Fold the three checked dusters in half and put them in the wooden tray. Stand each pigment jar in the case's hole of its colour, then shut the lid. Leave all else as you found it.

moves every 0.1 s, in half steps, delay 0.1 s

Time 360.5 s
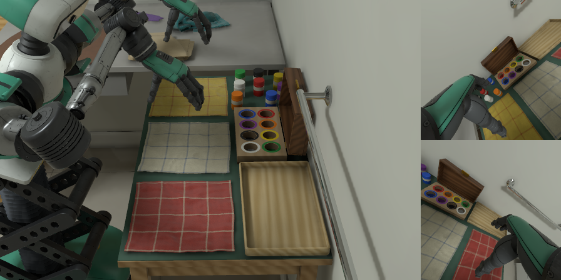C535 R478658523500600500599500488096t515488623i521606624m504606625r487607622l472604602e432630445 L481656606500600501401500512096t515512623i521394624m504394625r488393622l472396602e421653671

hold
B498497503
B493488509
B487476517
B481466524
B478460529
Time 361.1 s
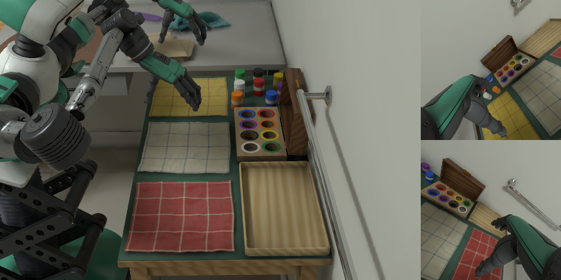C535 R474658521500600500600500492096t515488623i521606624m504606625r487607622l472604602e431630441 L473656604500600500400500508096t515512623i521394624m504394625r488393622l472396602e410653666

B477458531
B479461529
B483469523
B489479515
L503502505 B495491507
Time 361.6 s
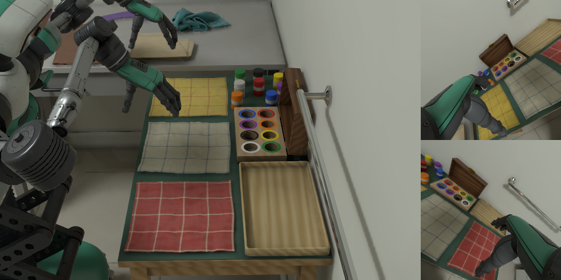C535 R463657513500600501600500501096t515488623i521606624m504606625r487607622l472604602e429630430 L455655595500600501400500499096t515512623i521394624m504394625r488393622l472396602e388653652

hold
hold
hold
hold
hold
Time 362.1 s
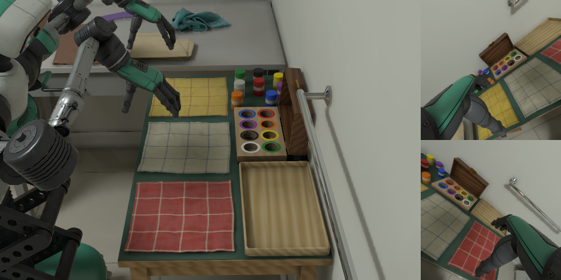C535 R464658514500600500600500502096t515488623i521606624m504606625r487607622l472604602e429630430 L456656596500600501400500498096t515512623i521394624m504394625r488393622l472396602e387653652

hold
hold
R503504505500498500500t500501500i500499500r500499500 L504504500500502500500t500499500i500501500r500501500
R506508510500496500500t500502501i500498501m500497500r500497500l500498501 L509508495500504500500t500498501i500502501m500503500r500503500l500502501
R513514518500494500500t500509502i500495501 L520516491500508500500t500491502i500505501
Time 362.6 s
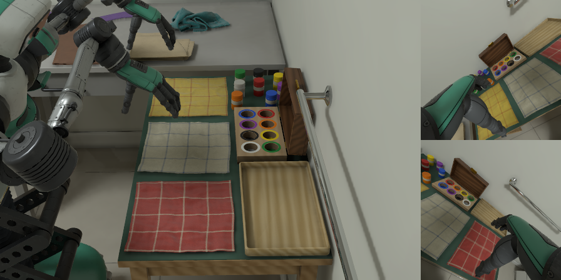C535 R464659514500600500600500503096t515489623i521604625m504606625r487605622l472604602e429630430 L456656596500600501400500500096t515511623i521396625m504394625r488394622l472396602e387653652

R518522527500492500500t500504501 L528526488500510500500t500496501r500502500
R522532534500490500500t500504501i500497501r500497500l500498501 L536534486500514500500t500496501i500503501r500503500l500502501
R525538539500488500500t500509501i500495501m500497500r500494500l500496502 L539540484499516498500t500491501i500505501m500503500r500506500l500504502
R526542540500486500500t500502500i500497500m500495500r500496500l500499501 L541546483497516499500t500498500i500503500m500505500r500504500l500501501
R526544540499486498500t500503500i500496500m500495500r500495500l500498501 L541550483499516498500t500497500i500504500m500505500r500505500l500502501
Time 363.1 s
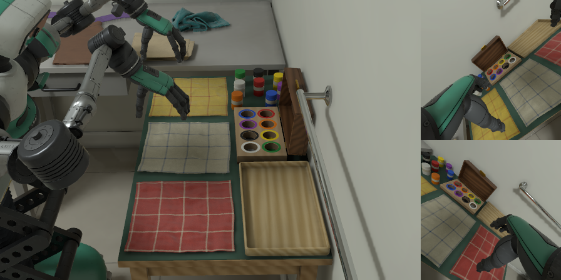C535 R470667523499600500599501513085t515499625i521597626m504601625r488599622l472600605e434633436 L466666592500600500401500512085t515501625i521403626m504399625r488401622l472400605e391657651

R525548539501488497500t500500499i500498499m500495500r500495500l500496502 L541552483500516500500t500500499i500502499m500505500r500505500l500504502
R523550535502490499500t500502499i500497499m500495500l500497502 L537552483500514500500t500498499i500503499m500505500r500505500l500503502
R521552532500490500500t500503500i500497500m500495500r500495500l501494503 L533552485499512498500t500497500i500504500m500505500r500505500l500506503
R520552530500492500500t500505500i500495500m500495500r500495500l501493503 L530554487499510498500t500495500i500505500m500505500r500505500l501507503
R516554528500494500500t500506500i500494500m500495500r500495500l500495502 L524556490499508498500t500494500i500506500m500505500r500505500l501505502
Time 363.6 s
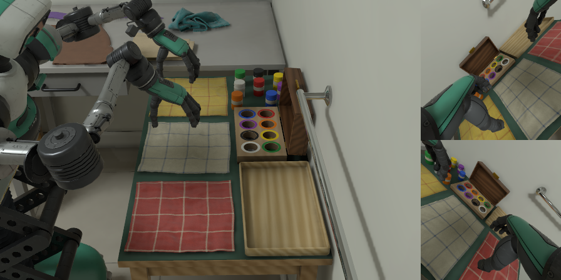C535 R476680533500600499598501522077t515501625i521593625m504594625r488592622l473593608e439639442 L475680588500600500403500524077t515499625i521408625m504407625r488408622l472407608e395663649

R514554524502496499500t500504500m500495500r500495500l500495501 L523556491499506498500t500496500m500505500r500505500l500505501
R509554520502496499500t500504500i500495500m500495500r500495500l500496501 L518558492t500496500i500505500m500505500r500505500l500504501
R507556517t500504500i500494500m500495500r500495500l500496500 L515558494t500496500i500506500m500505500r500505500l500505500
R508558514t500504500m500495500r500496500l499499499 L511558496500500500500t500496500m500505500r500504500
R507560512t500504500i500495500m500495500r500495500l499502499 L511560498t500496500i500505500m500505500r500505500l500504500
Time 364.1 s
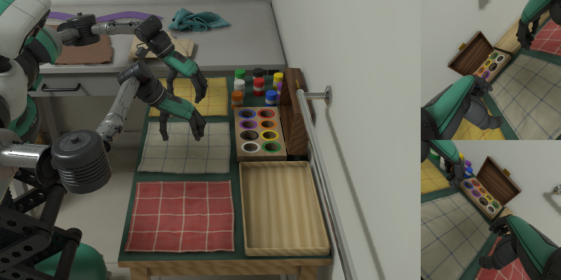C535 R479695538499600500597501525061t515508624i521583625m504586625r488585622l473583611e441646446 L480695587500600500404500527062t515492624i521417625m504414625r488415622l473414609e396667648

R504560511t500504500m500495500r500497500l499503498 L508560498t500496500m500505500
R503558510t500508500i500495500m500498500r500497500l499500498 L505558497t500492500i500505500m500502500r500503500l500503500
R502550508t501524497i500487499m500494499 L503550498t501476497i500513499m500506499e496504500
R500542504t500502500i500499500m500497500r500498500l499503498 L503542498t500498500i500501500m500502500r500501500
R501530502m500498500l500500499 L502528499m500502500
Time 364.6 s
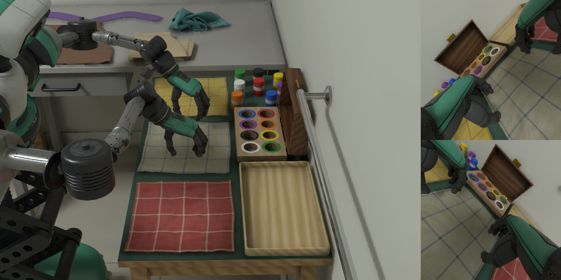C535 R480709540500600500597500525036t516525623i521573625m504579625r488581622l472583609e442652449 L482709586500600500404500527036t516475623i521427625m504421625r488419622l473418609e395670648

R500518500 L499518498t499511501
R500508500 L498508501
hold
L500498500
hold
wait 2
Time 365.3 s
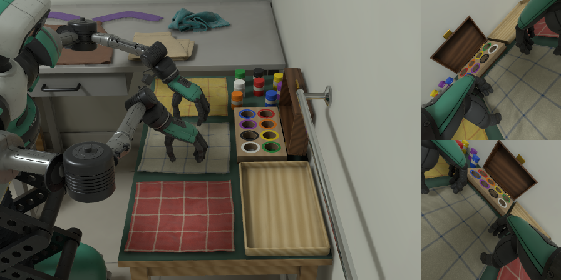C535 R480712540500600500597500525050t515514624i521579625m504579625r488580622l473582609e442654449 L482712586500600500404500527050t515486624i521421625m504421625r488419622l473418609e394670648

hold
L499498498
hold
L500498500
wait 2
R500504500 L500504500
R500508500 L500508500
R500512500 L500512500
R500514500 L500514500
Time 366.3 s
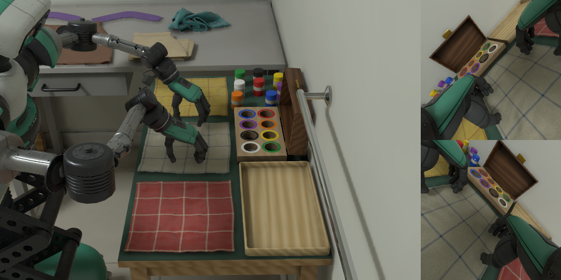C535 R480713540500600500597500525050t515514624i521579625m504579625r488580622l473582609e442654450 L482713586500600500404500527050t515486624i521421625m504421625r488419622l473418609e394671648

R500514500 L500514500
R500512500 L500512500
hold
hold
hold
